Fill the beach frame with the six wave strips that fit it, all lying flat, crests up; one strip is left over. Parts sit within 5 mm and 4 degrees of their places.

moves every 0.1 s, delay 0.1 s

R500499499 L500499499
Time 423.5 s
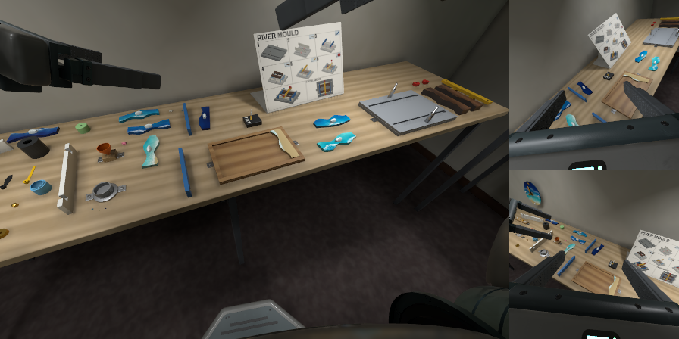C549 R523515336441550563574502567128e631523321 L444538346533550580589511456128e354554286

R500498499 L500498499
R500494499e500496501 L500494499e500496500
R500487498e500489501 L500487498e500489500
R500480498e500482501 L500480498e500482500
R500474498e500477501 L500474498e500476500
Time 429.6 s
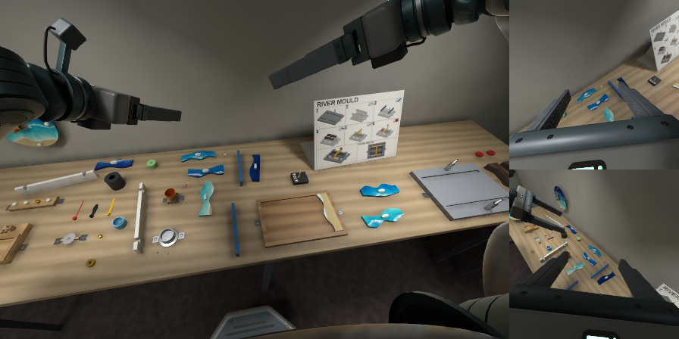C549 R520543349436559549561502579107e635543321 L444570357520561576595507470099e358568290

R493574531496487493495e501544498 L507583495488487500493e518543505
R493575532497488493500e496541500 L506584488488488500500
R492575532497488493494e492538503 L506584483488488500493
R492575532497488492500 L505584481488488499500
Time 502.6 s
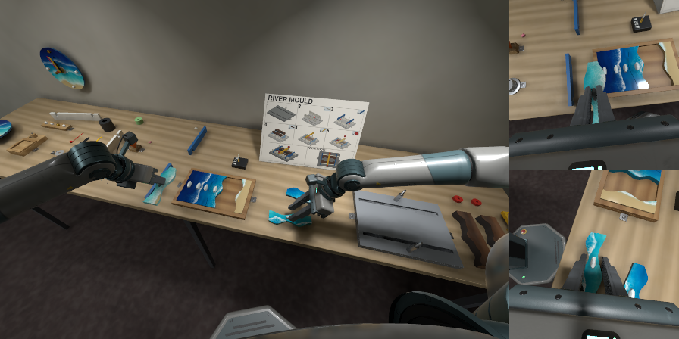C549 R535664339453588504510500599034e641570313 L420639359510588547598500478012e350582270

R499509500
R500504499
hold
hold
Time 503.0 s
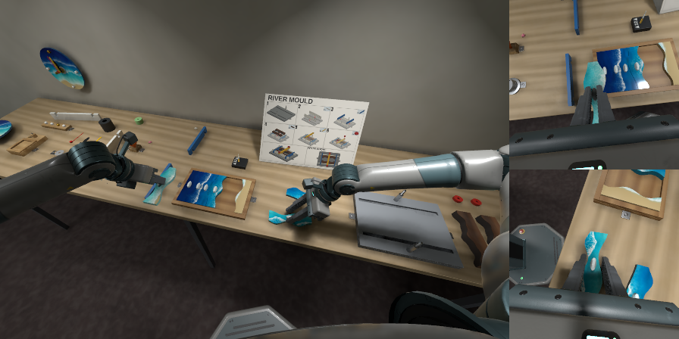C549 R534668340452588505510500599034e639573313 L420639359510588547598500478012e350582270

hold
R500499499500500500466
hold
hold
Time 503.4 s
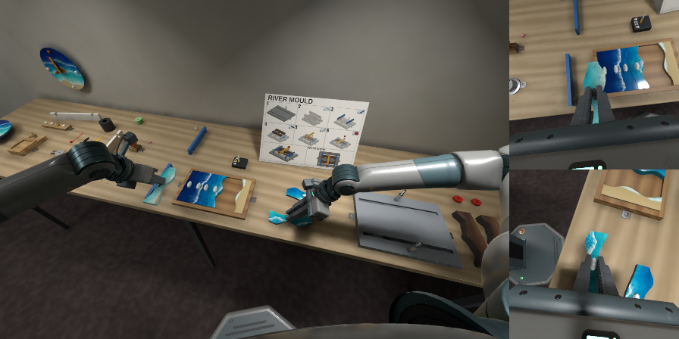C549 R534668340452588505510500599012e639573313 L420639359510588547598500478012e350582270

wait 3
R500494499
R500487499e499491503
R499474499
R497462500500501500500
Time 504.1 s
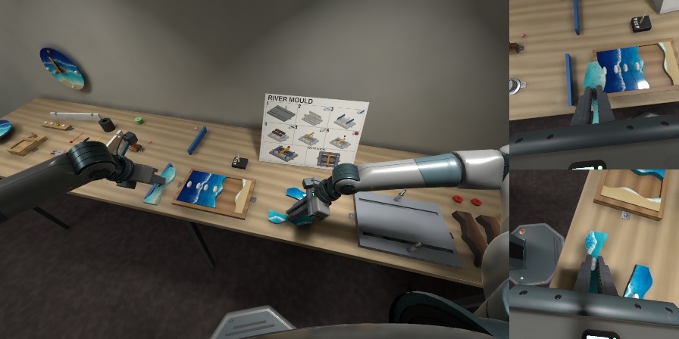C549 R534667340452588505510500599012e640572313 L420639359510588547598500478012e350582270

R490450503500503500500
R481444507500505500500
R468448513500512500500e481485523
R458456518500520499500e469494533
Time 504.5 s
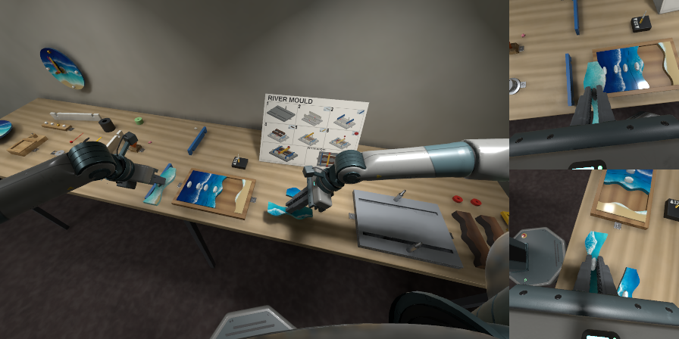C549 R531653341453588506513500599012e640566314 L420639359510588547598500478012e350582270

R452470522500529500500e458509537
R450481524500536500500
R450491525501543501500
R449497526501548501500
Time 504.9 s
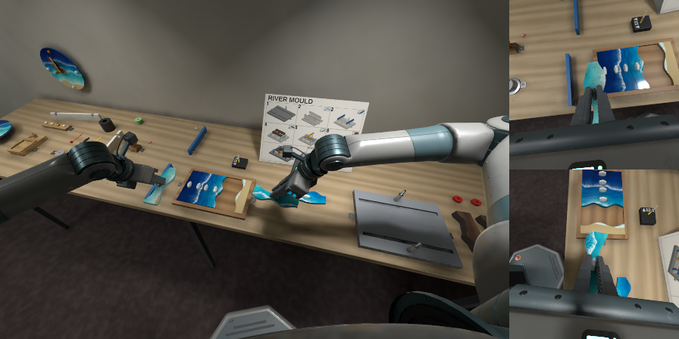C549 R517642348458589518540500591012e628567326 L420639359510588547598500478012e350582270

R448501527501552501500e411534542
R447502527501554500500
R447503527501556500500
R447504525502556500500
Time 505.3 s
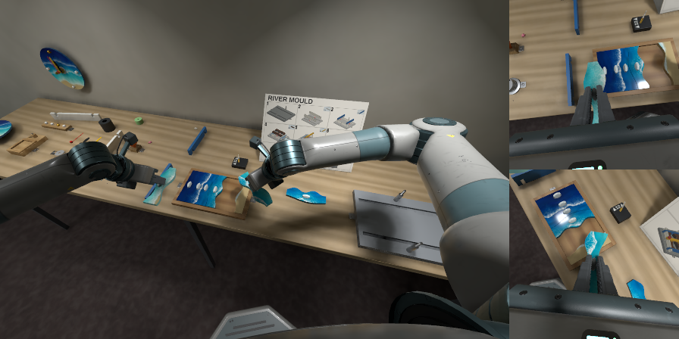C549 R499641357474589538583500555012e601578340 L420639359510588547598500478012e350582270

R450509522501553500500e392520512
R454517518501545500500e403503508
R462527515501534500500e421502501
R471537512501522500500e444510495
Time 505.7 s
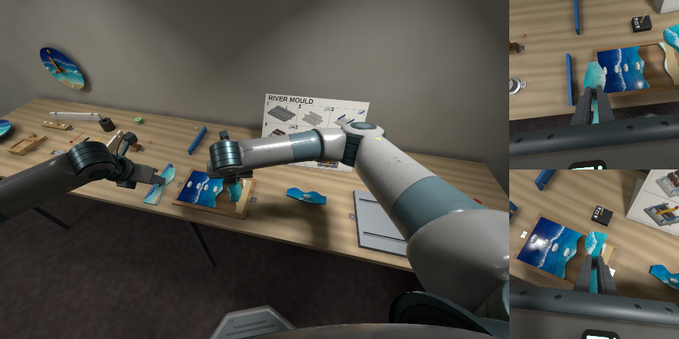C549 R482645366501589546600500498012e566585346 L420639359510588547598500478012e351582270

R481540508501513500500
R490539505
R496532502
R499522501
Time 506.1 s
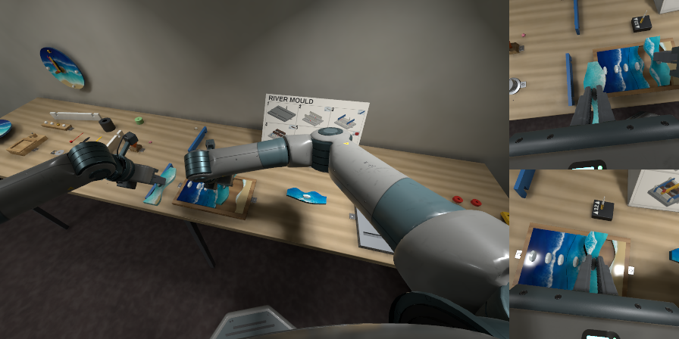C549 R474657369512588546597499477012e551589344 L421639359510588547598500478012e351582270

R500513499
hold
hold
hold
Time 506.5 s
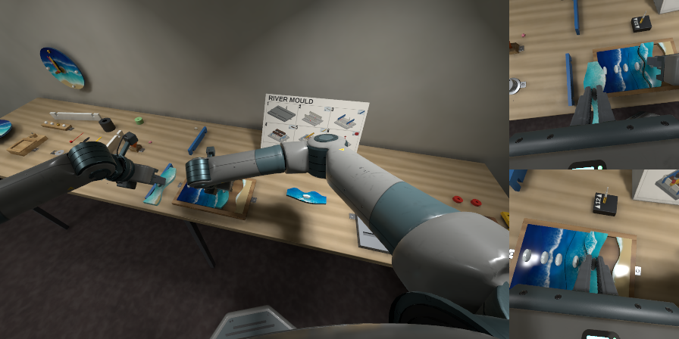C549 R473663369512588546597499477012e550592342 L420639359510588547598500478012e351582270

hold
hold
R502499499
R503499499
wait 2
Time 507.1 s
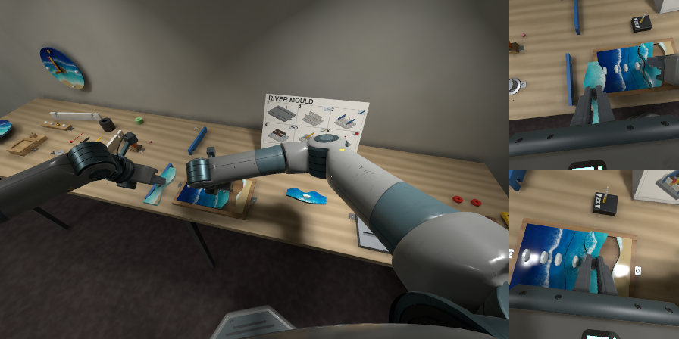C549 R474663369511588546597499477012e550592342 L420639359510588547598500478012e351582270

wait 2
R501500500
R501502500
R500504500
R500506500
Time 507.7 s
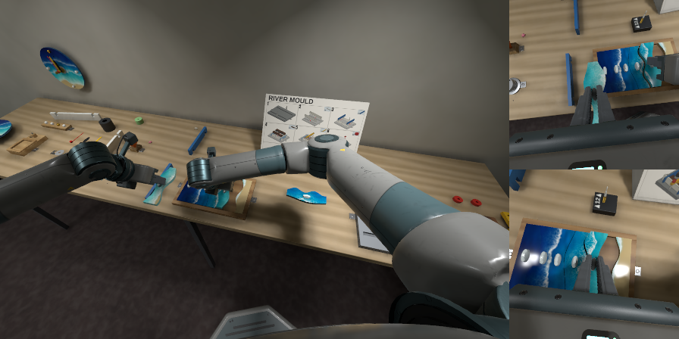C549 R474664370512588546597499477012e550592342 L420639359510588547598500478012e351582270

R500507500
R500507500500499501500
R500505500
R501504500
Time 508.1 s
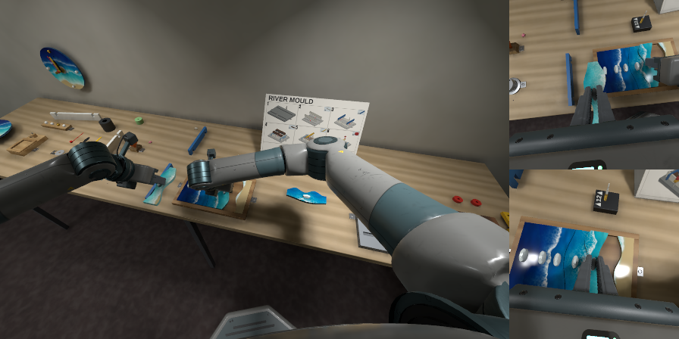C549 R473666370511588546597500477012e550593342 L420639359510588547598500478012e351582270

R501504500500500500500
hold
hold
hold
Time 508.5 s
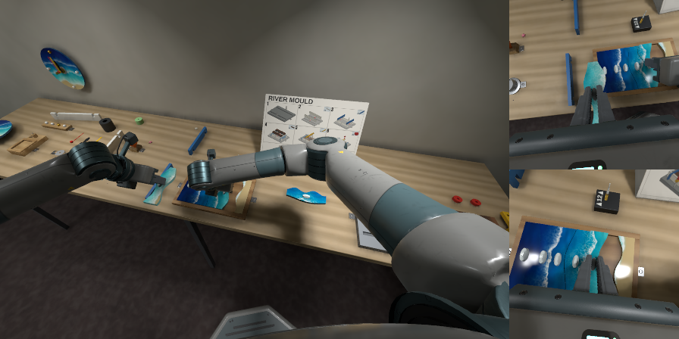C549 R473666370511588546597500477012e550594342 L420639359510587547598500478012e351582271

hold
hold
R501499499
hold
hold
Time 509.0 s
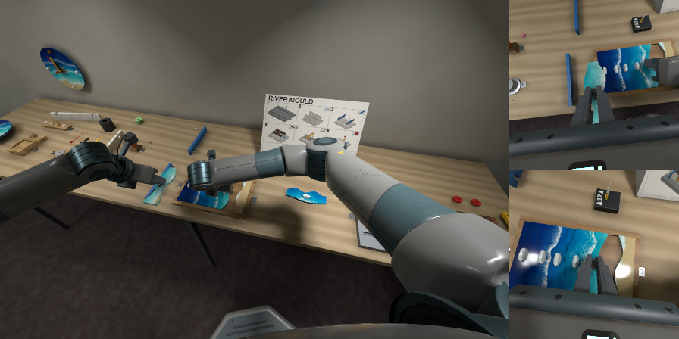C549 R473667370511588546597500477012e550594342 L420639359510588547598500478012e351582270

hold
hold
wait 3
R501499499500500500510
hold
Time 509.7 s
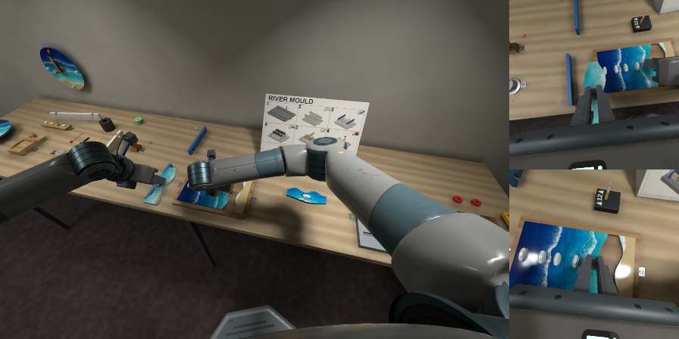C549 R473667370511588546597500477013e550594342 L420639359510588547598500478012e351582270

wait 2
R501498499
R502495500
R503490500
R506479499
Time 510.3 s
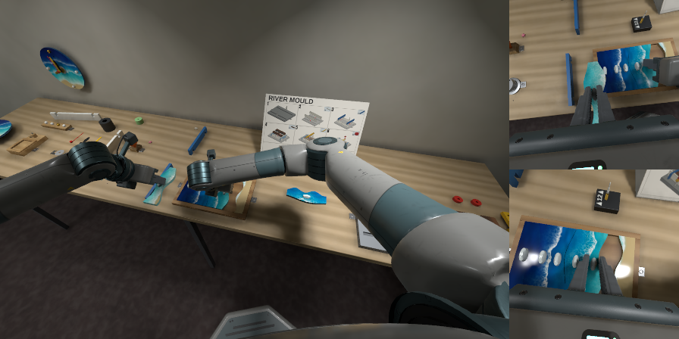C549 R473666370511588546597500477022e550594342 L420639359510588547598500478012e351582270

R511467498500499500513 L503498499
R520454497501498500500 L508499500
R530446497501496500540 L517499501
R544448495500495500537 L531501503
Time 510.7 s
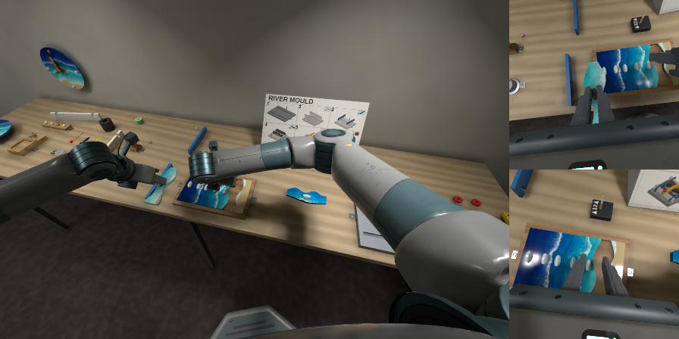C549 R477655369510588547598500479049e554589344 L422639359511588547598500478012e351582271

R555455495500494500540 L545501505
R566469494500493500539e570477502 L559503508
R573481493501492500524e578480495 L569503509
R579491492501491499500 L575503510
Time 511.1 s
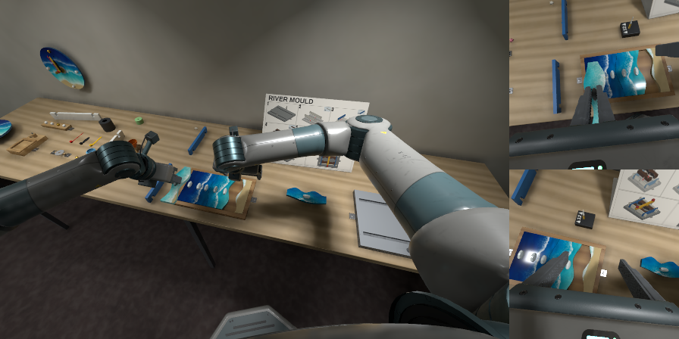C549 R495641368506587548599501486124e572581347 L436640361511588547598500478012e358587280

R581496491501490499500 L577503510e555519551
R583499491500490499500 L576506509501501500500e557518547
R581499491500491500500 L572510509e557517541
R574499491501492500500 L564518508
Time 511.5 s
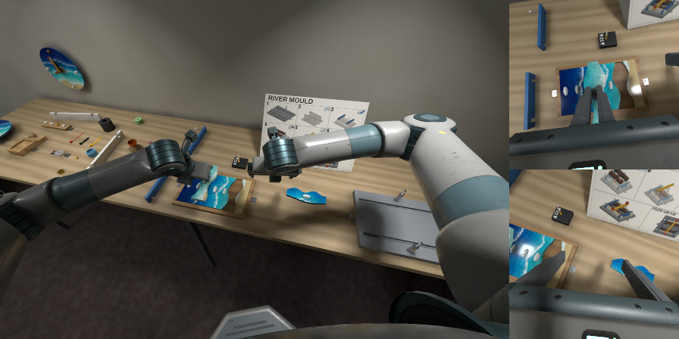C549 R521640366501587550600500498126e601575340 L461642365511587547597500478012e375594297

R564499492501493500500 L553526506
R548499494501494499500 L539535504
R532499496500496499500 L526539502
R517499497 L514536501
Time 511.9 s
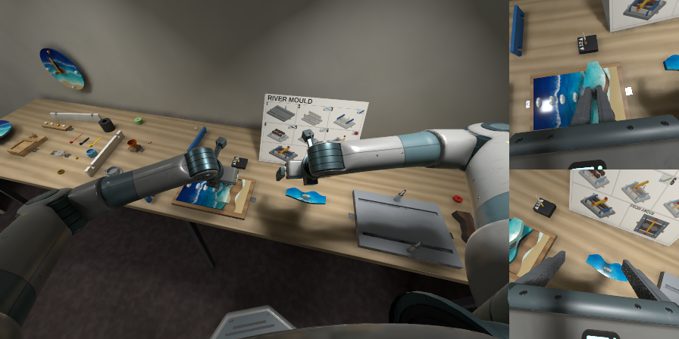C549 R541640364497586550600500506126e626571326 L478652367510587547597501477012e390601305

R506499498 L506531500
L502521500
L500513498
L500505499
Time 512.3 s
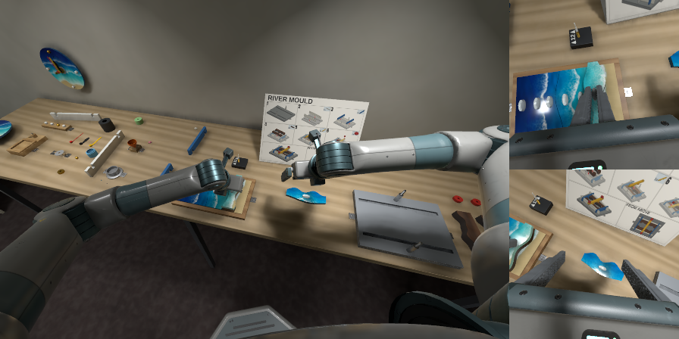C549 R545640363496587550600500507126e631570322 L481662368511587548597500477012e395607303

hold
L499500499
hold
hold
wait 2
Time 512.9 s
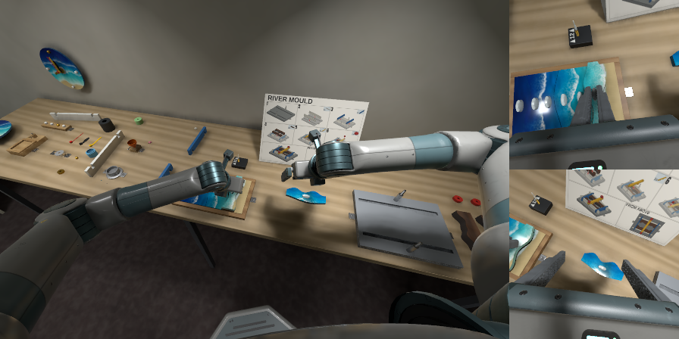C549 R545640363497587550600500507126e631570322 L481663368511587548597500477012e395608303

hold
R498499498 L498499498
R497499498
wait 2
L499498499
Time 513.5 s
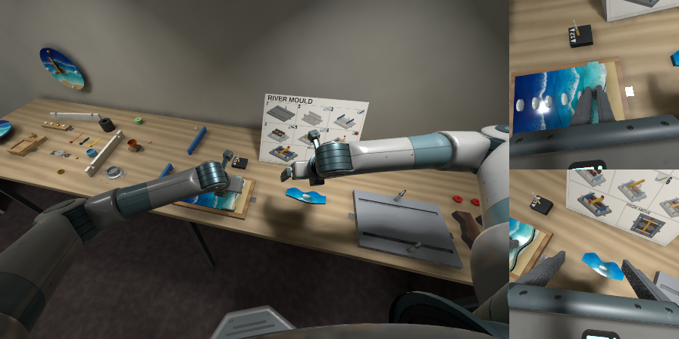C549 R544640363497587550600500507126e630571323 L481663368511587548597500477012e395608303

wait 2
L499500499
L499502499
L499506498
L499508498
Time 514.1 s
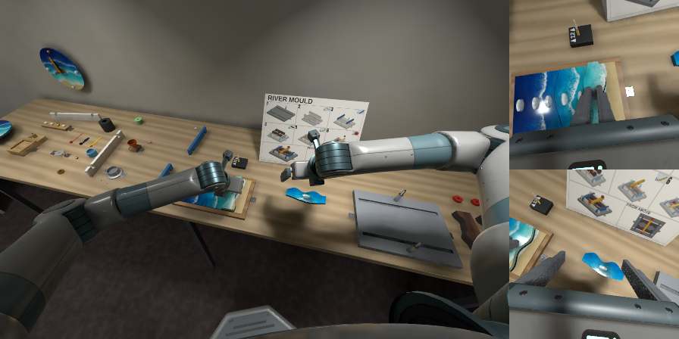C549 R544640363497587550600500507126e630571323 L480663368511587548597500477012e395608303

L499508498
L499507499
L500505499
L500503499
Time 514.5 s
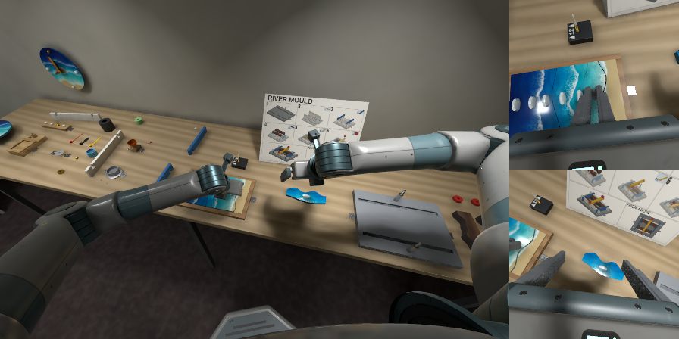C549 R544640363497587550600500507126e630571323 L480666368511587548597500477012e395610302

hold
hold
L499499499
hold
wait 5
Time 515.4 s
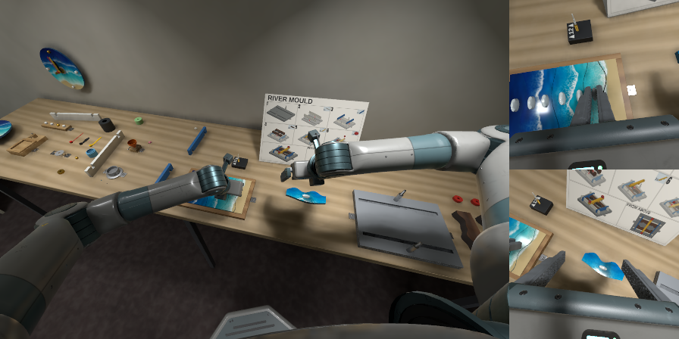C549 R544640363497587550600500507126e630571323 L480667368511587548597500477012e395610301

hold
L500499499500500500510
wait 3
L499498499
L499496499
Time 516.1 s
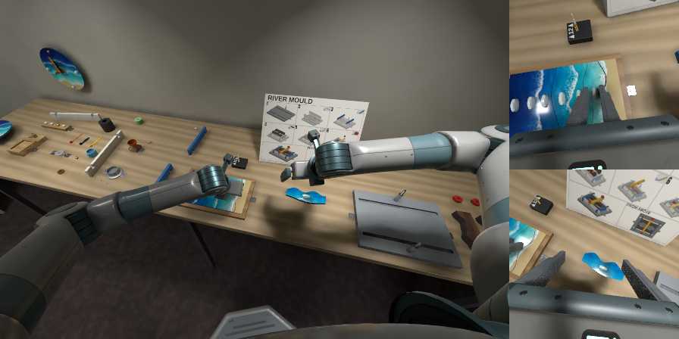C549 R544640363497587550600500507126e630571323 L480667368511587548597500477022e395610301

L499492499
L496482497500500499500
L493471495500500499510
L486459491
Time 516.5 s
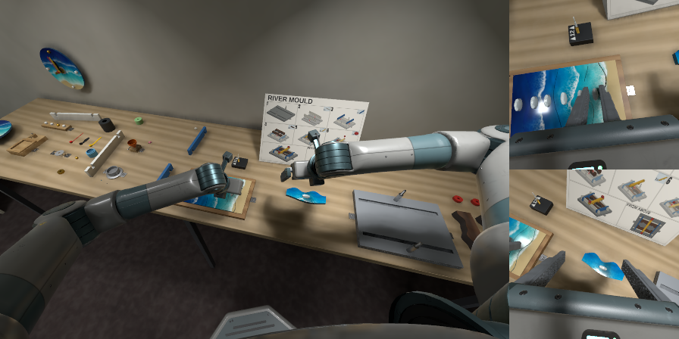C549 R544640363497587550600500507126e630571323 L480663367511587548597500477022e395609302

L480452486499500500539
L470450481
L462455475500500500540
L453466470500500500539e454477478
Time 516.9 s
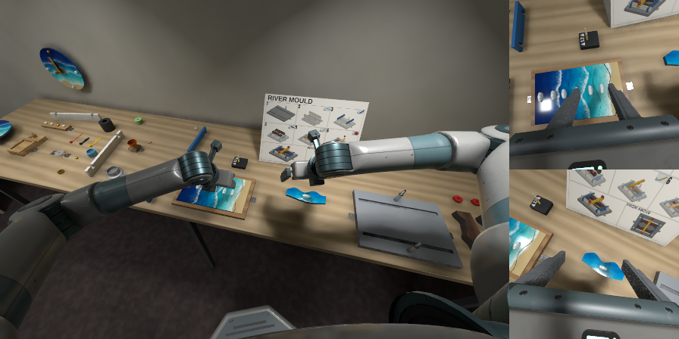C549 R544640363496587550600500507126e630571323 L473648363511587547597500477077e388602302

R499498499 L448479466500500500532e450479469
L449491466e452485463
L454499469500500500504
L465502476
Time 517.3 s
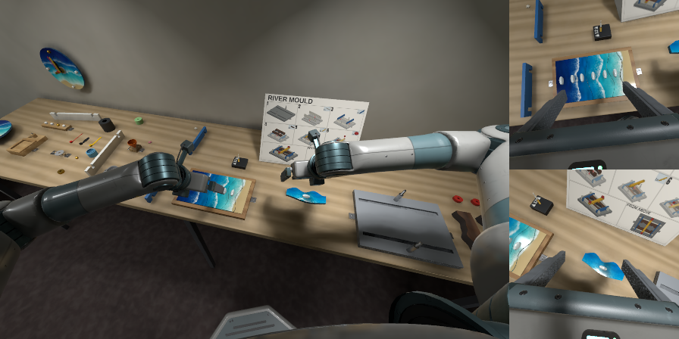C549 R544639363497587550600500507126e630571323 L456641353512587548597500477128e372596293

L475502483
L487501491
L494500495
hold
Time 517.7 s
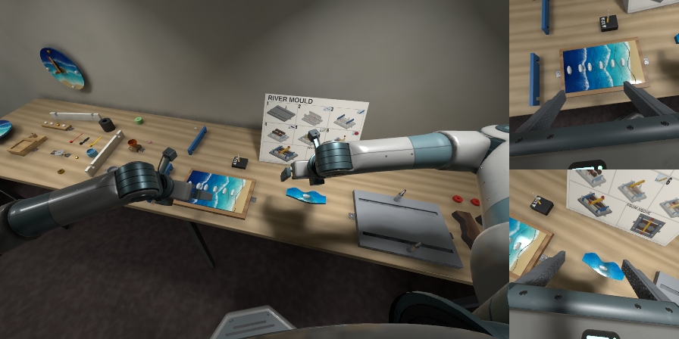C549 R544639363497586550600500507126e630571323 L449642348512587548597499477128e363594284

hold
hold
hold
hold
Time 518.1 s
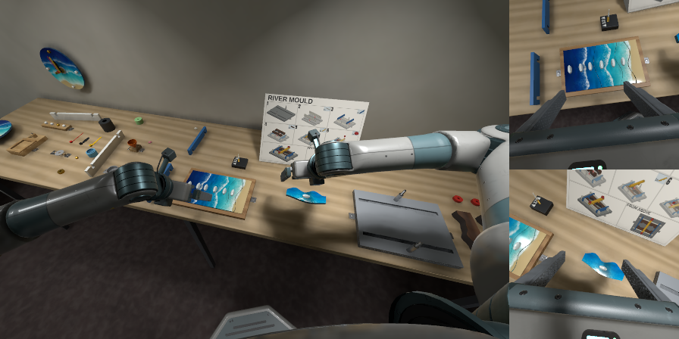C549 R544639363497587550600500507126e630571323 L448642347512587548597499477128e363594283

hold
hold
hold
hold
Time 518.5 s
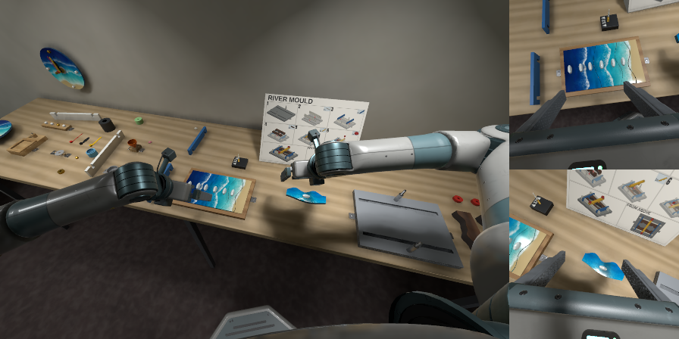C549 R544639363497587550600500507126e630571323 L448642347512587548597500477128e363594283

done
